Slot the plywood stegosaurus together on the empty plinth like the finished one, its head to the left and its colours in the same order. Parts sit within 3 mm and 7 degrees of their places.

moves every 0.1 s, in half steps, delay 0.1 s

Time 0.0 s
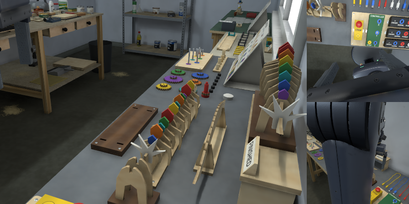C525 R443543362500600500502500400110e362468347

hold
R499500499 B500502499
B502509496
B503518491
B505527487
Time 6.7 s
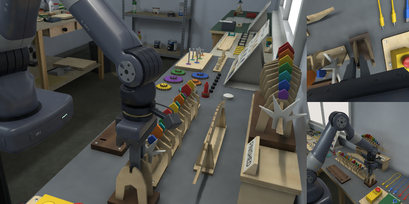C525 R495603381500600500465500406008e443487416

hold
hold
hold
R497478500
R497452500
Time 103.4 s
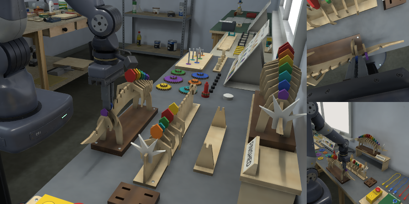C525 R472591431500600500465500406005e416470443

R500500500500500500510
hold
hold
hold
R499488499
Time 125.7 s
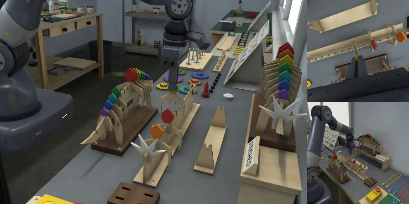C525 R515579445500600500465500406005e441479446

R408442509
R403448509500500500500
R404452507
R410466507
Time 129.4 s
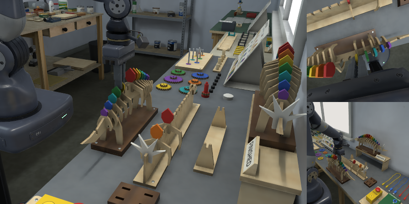C525 R478582448501600500465500406005e413470448

hold
hold
hold
hold
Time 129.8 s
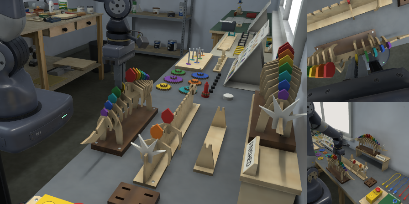C525 R478582448501600500465500406005e413470448

hold
hold
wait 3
R499500499500500500510
hold
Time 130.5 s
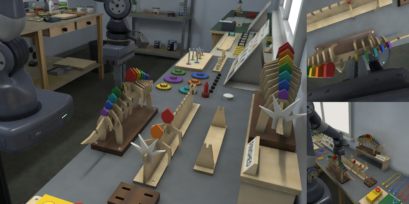C525 R478582448501600500465500406006e413470448

hold
R499486499
R499466499
R499444499
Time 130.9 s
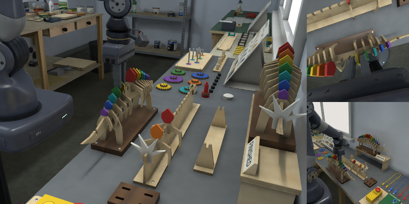C525 R478580448500600500465500406015e413470448

R499428499
R506436487
R518462471
R536494449
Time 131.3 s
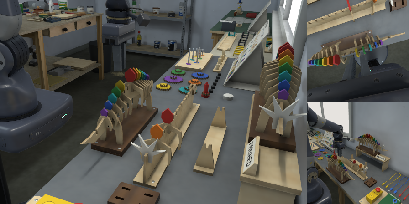C525 R479567447501600500465500406015e405469447

R546522431
R553536421
R553538421
R554538420
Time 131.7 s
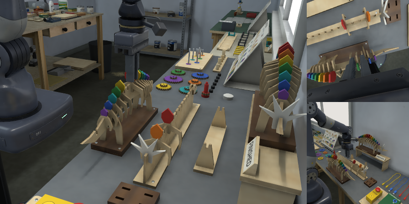C525 R490572432500600500465500406015e416470445

R554538420
R550538424
R545536430
R533534449
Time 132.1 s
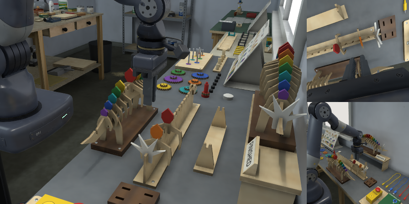C525 R501580415500600500465500406015e432476437

R518532471
R507520490
R501508499
hold
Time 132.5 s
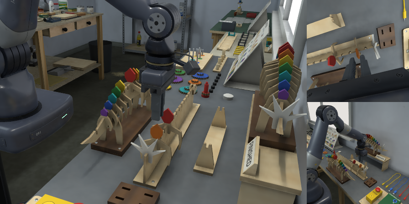C525 R505586409500600500465500406015e439480432

hold
R497498500
hold
hold
R497498500
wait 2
R497502500
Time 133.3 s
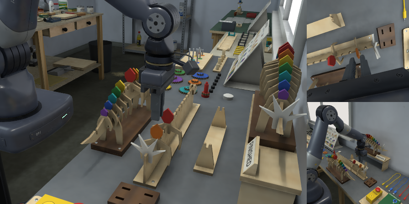C525 R505586410501600500465500406015e439480433

R497514500
R497528500
R500536500
R499536499
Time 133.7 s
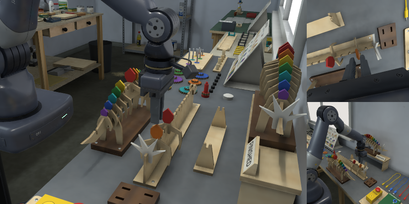C525 R505589410500600500465500406015e440481432

R497530500
R497520500
R499510501
hold
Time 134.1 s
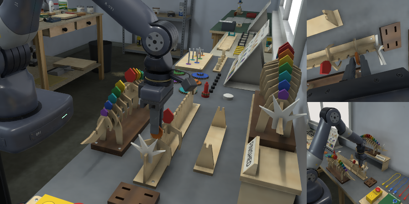C525 R505596410500600500465500406015e444483431

hold
R499498499500500500485
hold
hold
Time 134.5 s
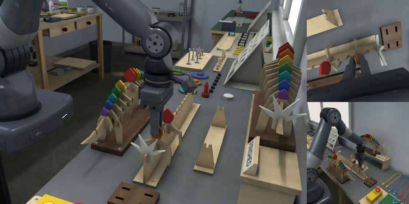C525 R505596410500600500465500406012e444483431

hold
hold
hold
R499478499
R497454500
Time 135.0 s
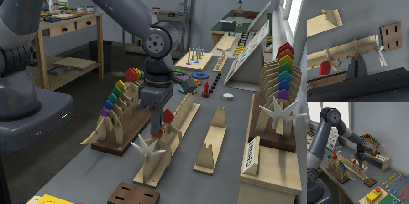C525 R505596410500600500465500406005e444483431

R496426502
R495406506
R490400517
R482404532
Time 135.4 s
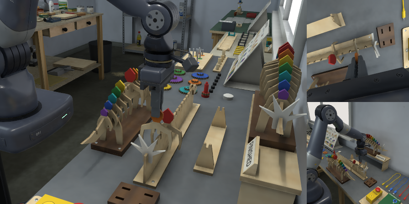C525 R505582410501600500465500406005e437478434

R470412548
R463422558
R458432570
R457442577
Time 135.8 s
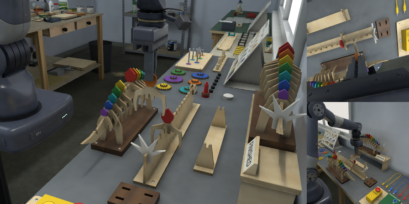C525 R499562420501600499465500406005e423472441

R456450579
R453456582
R453470584
R452488586
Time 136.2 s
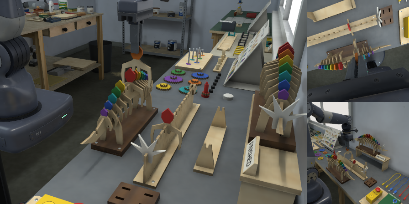C525 R489551437501600499465500406005e408469446

R461524570
R471558550
R484582526
R495586509
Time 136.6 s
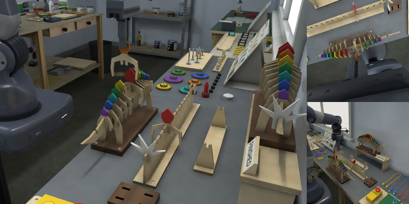C525 R481555453500600499465500406005e401468448

R500568500
R501542499
R499520499
R499506499
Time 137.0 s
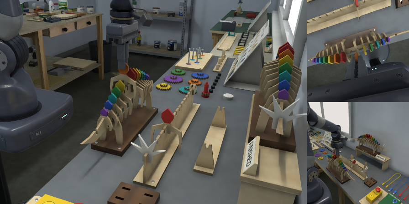C525 R480570454500600500465500406005e407469448

hold
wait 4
R501500499
hold
hold
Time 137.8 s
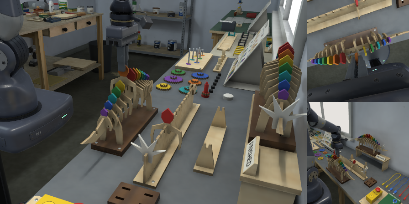C525 R480571454500600500465500406005e408469448

hold
R499504499
R497510500
R497518500
R499524499
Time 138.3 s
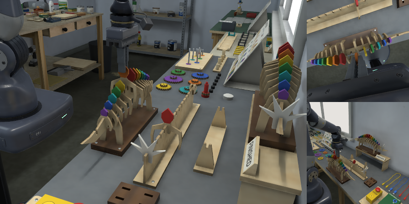C525 R480572454500600500465500406005e409469448

R499526499
R500526500
R500522500
R499516499
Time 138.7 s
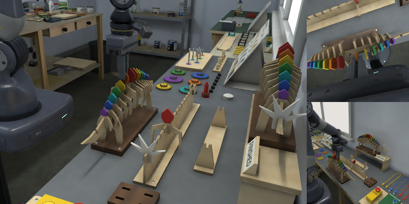C525 R480578454500600500465500406005e412469449

R499508499
hold
hold
hold
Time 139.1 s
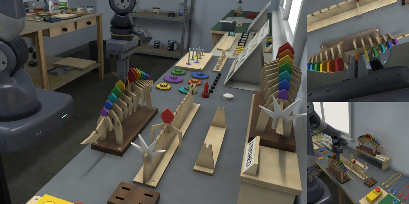C525 R480580454500600500465500406005e414470449

hold
hold
R499498499500500500510
hold
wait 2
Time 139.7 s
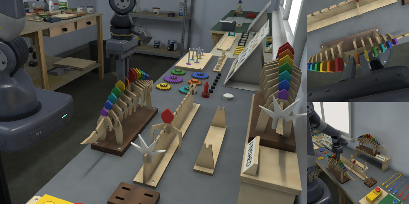C525 R480580454500600500465500406015e413470449

R499496499
R499476499
R499454499
R501434499
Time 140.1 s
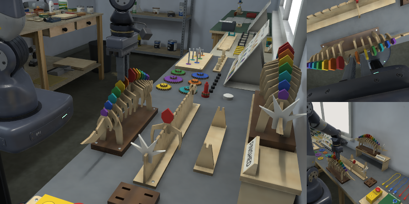C525 R480576454500600500465500406015e412469449

R504428496
R522454482
R544488467
R563522452
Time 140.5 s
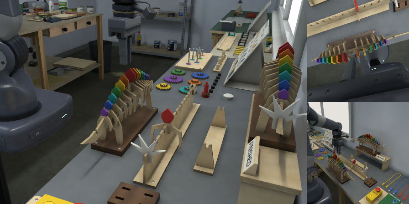C525 R483565452500600500465500406015e407469448

R575542444
R578550441
R578550441
R575548444
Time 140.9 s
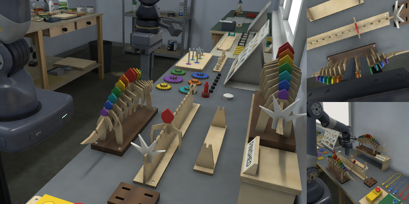C525 R500574440500600500465500406015e424472446

R567546450
R546542464
R522534482
R507518495
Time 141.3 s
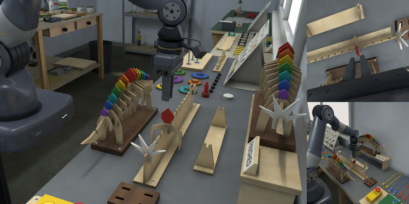C525 R513583431500600500465500406015e441480441

hold
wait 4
R497498500
hold
hold
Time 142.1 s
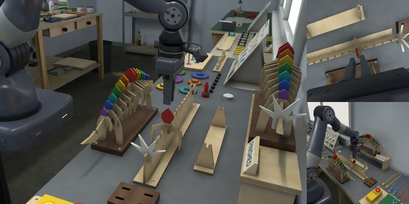C525 R513585431500600500465500406015e443481441

R497514500
R497530500
R497538500
R497536500
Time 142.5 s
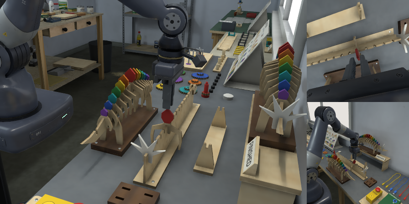C525 R513589431500600500465500406015e444481441

R499530499
R499522499
hold
hold
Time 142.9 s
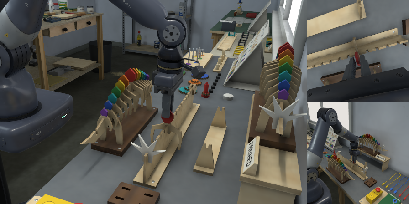C525 R513595431500600500465500406015e448484440

hold
R499500499501500499485
hold
R497498500
hold
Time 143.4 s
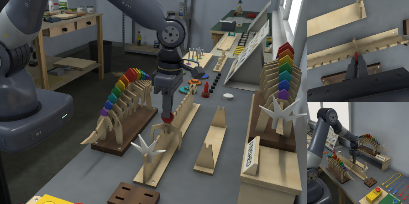C525 R513596431501600500465501406006e448484440

hold
hold
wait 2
R499478499
R499454499
